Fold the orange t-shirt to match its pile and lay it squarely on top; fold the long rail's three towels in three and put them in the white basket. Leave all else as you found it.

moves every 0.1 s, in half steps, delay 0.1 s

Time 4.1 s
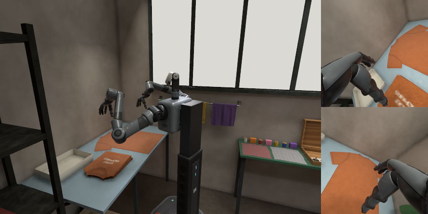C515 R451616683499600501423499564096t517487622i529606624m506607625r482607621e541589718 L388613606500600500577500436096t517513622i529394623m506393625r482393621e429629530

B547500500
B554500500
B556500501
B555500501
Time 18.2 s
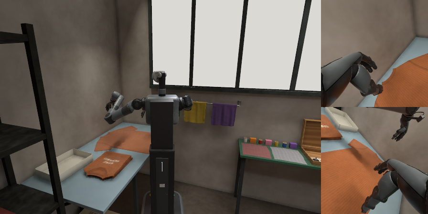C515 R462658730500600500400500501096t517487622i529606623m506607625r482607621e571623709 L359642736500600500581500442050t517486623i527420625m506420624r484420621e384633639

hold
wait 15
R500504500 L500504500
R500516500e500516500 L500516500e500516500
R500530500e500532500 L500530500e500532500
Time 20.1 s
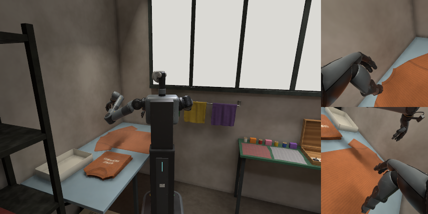C515 R462659730500600500400500501096t517487622i529606623m506607625r482607621e571624709 L359643736500600500581500442050t517486623i527420625m506420624r484420621e384633639

R500542500e500542500 L500542500e500542500
R500552500e501546497 L500550500e501546497
R500550500e501546497 L500550500e501546497
R500540500e500542500 L502542499e500542500
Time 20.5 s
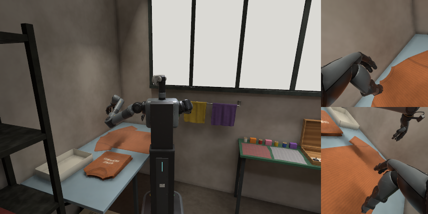C515 R462669730500600500400500501096t517487622i529606623m506607625r482607621e571632709 L359653736500600500581500442050t517486623i527420625m506420624r484420621e384642639

R502540499e500542500 L502540499e500542500
R502540499e500540500 L500540500e500540500
R500540500e500540500 L500540500e500540500
R500540500e500540500 L500540500e500540500
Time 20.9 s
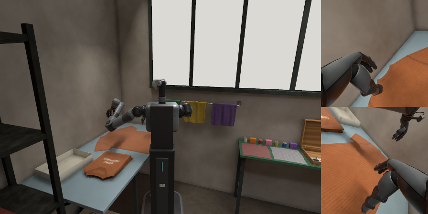C515 R462678730500600500400500501096t517487622i529606623m506607625r482607621e571642708 L359663736500600500581500442050t517486623i527420625m506420624r484420621e384651639

R500538500e500538500 L500538500e500540500
R500528500e501534502 L500528500e499536503
R500514500e499522503 L502514499e497522503
hold
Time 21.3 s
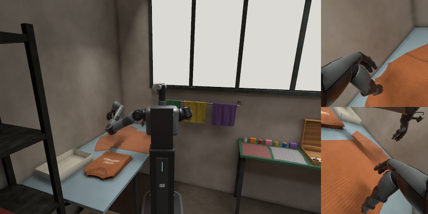C515 R461685731500600500400500501096t517487622i529606623m506607625r482607621e571650709 L359670736500600500581500442050t517486623i527420625m506420624r484420621e384660639

hold
hold
hold
hold
B506500504
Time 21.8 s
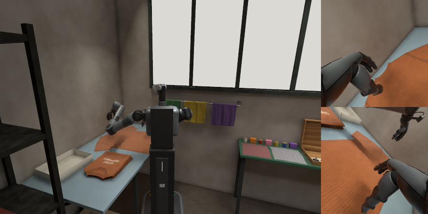C515 R462685730500600500400500501096t517487622i529606623m506607625r482607621e571651709 L359670736500600500581500442050t517486623i527420625m506420624r484420621e383661639

B518500512
B529501519
R499506509 L497506510 B529501519
B517500511
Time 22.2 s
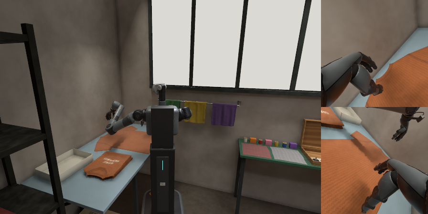C515 R458685735500600501400500498096t517487622i529606623m506607625r482607621e568651718 L356669737500600500583501444050t517486623i527420625m506420624r484420621e383661642

hold
hold
hold
hold
